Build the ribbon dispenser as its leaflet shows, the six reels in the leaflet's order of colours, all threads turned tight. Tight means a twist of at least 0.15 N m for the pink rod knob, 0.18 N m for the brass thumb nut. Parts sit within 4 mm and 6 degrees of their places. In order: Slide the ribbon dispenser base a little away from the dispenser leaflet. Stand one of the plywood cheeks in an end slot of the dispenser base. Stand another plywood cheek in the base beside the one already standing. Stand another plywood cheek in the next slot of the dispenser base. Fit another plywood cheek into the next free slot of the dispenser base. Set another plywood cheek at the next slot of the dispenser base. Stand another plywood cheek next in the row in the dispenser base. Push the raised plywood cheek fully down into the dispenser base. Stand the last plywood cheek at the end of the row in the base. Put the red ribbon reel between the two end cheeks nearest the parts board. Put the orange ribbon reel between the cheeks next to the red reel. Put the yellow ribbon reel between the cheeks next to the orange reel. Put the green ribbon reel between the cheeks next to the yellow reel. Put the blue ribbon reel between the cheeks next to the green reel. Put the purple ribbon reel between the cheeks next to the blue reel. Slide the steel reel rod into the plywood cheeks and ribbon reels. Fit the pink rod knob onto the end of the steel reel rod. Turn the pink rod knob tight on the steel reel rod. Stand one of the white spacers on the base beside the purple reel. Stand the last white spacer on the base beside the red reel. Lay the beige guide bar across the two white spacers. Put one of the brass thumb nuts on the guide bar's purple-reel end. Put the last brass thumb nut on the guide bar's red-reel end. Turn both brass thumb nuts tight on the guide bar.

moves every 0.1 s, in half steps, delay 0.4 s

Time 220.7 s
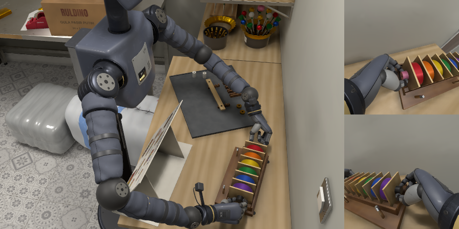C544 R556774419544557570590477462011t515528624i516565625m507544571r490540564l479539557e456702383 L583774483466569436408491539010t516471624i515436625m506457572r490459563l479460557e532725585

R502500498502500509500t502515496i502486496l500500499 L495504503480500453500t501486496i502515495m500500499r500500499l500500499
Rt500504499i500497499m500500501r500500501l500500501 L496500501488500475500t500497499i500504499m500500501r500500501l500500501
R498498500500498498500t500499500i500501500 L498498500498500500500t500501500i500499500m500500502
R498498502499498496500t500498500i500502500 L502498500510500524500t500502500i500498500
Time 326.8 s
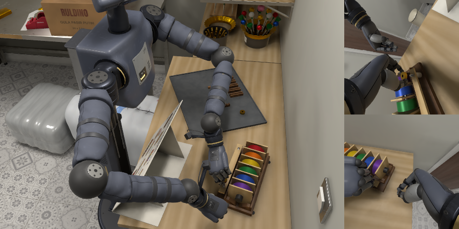C544 R532762407497588548589524461000t514538623i519549625m507544568r490541561l479540555e447671373 L543764435542590490525500597010t515472624i515437625m507455563r490457556l478459551e549698538

hold
hold
hold
L508500517
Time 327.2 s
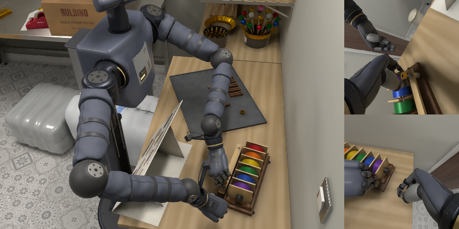C544 R532762408497588548589524461000t514538623i519549625m507544568r490541561l479540555e447671373 L543766435542590489525500597010t515472624i515437625m507455563r490457556l478459551e548700538

Rt500503499 L516500537
L530500562
L538500582e523484579
L545502594e522478588
Rt501503499 L544502595
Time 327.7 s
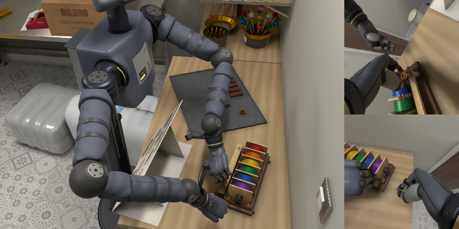C544 R532762407497588548589524461000t514538623i519549625m507544568r490541561l479540555e447671373 L544766438542590489525500597010t515472624i515437625m507455563r490457556l478459551e549700539

L542502591
L540504583
L529512561
L517522536
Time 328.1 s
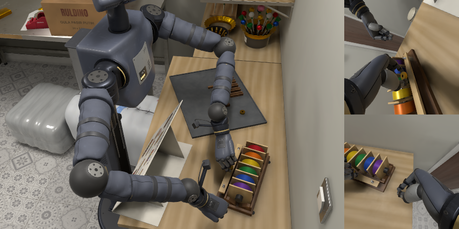C544 R532762408497588548589524461000t513538623i519549625m507544568r490541561l479540555e447671373 L552766455543590489525500597010t515472624i515437625m507455563r490457556l478459551e553698555

L507524515
L504520505
L500514500
L500508500
